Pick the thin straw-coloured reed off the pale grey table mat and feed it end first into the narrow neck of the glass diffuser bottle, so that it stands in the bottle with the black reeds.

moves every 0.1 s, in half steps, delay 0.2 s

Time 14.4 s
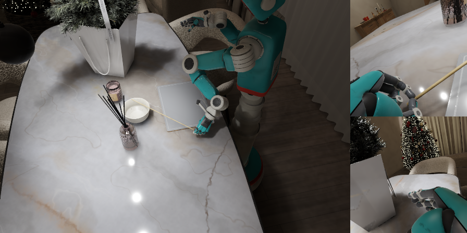C550 R506672533414532459457501590063t510492581i514569582m503570583r492570580l481569568e580699541 L513726421458589517536500593000t511475572i513466574m504471544r494474539l486474536e515680474

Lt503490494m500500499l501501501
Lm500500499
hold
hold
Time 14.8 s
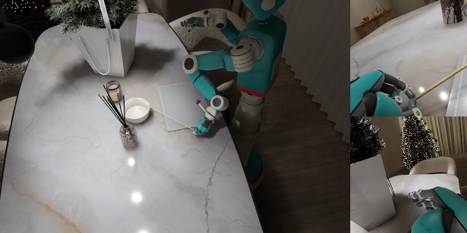C550 R506672533414532459457501590063t510492581i514569582m503570583r492570580l481569568e580699541 L513726421458589517536500593000t510475572i513466574m504471543r494474538l486475535e515680474

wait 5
L493486491496502500500
L482474480492504497500
L471460471488506497500
L463448464486508497500
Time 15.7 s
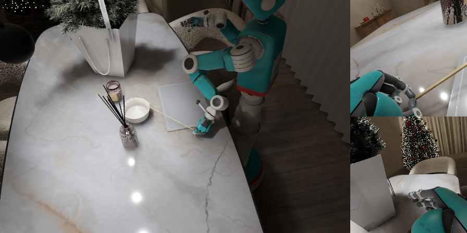C550 R506672533414532459457501590063t510492581i514569582m503570583r492570580l481569568e580699541 L512725420458589516537501593000t511475572i513466574m504471542r494474538l487475536e514680474

L456434459482510496500
L450424455477512494500
L448416457475514493500
L450412461473514493500e483456492
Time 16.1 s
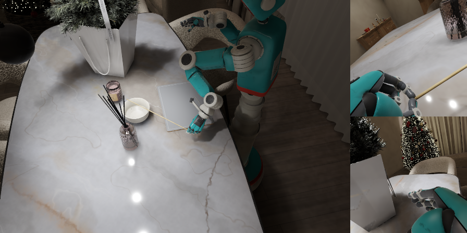C550 R506672533414532459457501590063t510492581i514569582m503570583r492570580l481569568e580699541 L504715412462592509542509590000t511475572i513466574m504471542r494474538l487475536e510675472

L453408465471514493500
L455406471469516493500
L458404478469518491500
L461406484469518491500
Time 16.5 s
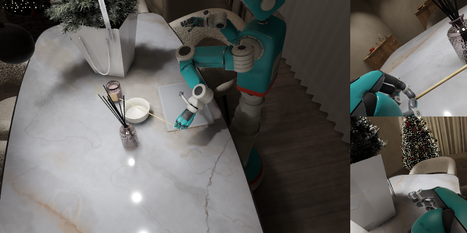C550 R506672533414532459457501590063t510492581i514569582m503570583r492570580l481569568e580699541 L493697403467594494552523582000t511475572i513466574m504471542r494474538l487475536e507666469

L467408491467518493500
L472412499467518493500
L475416506467518491500
L481420510469518491500e501478508
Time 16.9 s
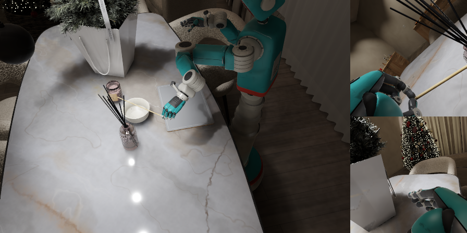C550 R506672533414532459457501590063t510492581i514569582m503570583r492570580l481569568e580699541 L485677399472593476564537567000t511475572i513466574m504471542r494474538l487475536e505661468

L484422516469518493500e503482510
L486426519467518493500e505484513
L486430521467516491500e505488513
L488432519469516491500e500502502
